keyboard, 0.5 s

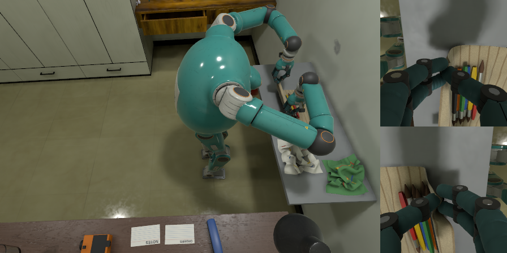R 469 922 643, -1 100 -1, -100 -1 -2, 0, tips 0 -12 144, 12 0 146, -12 0 145. L 456 907 862, 0 100 -2, 100 0 2, 0, tips 0 6 145, 12 -3 146, -12 -4 147. Base. Camera 1840, -4 85 53, 100 5 0

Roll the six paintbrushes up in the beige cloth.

R> d26 r7 w1 L> d28 r8
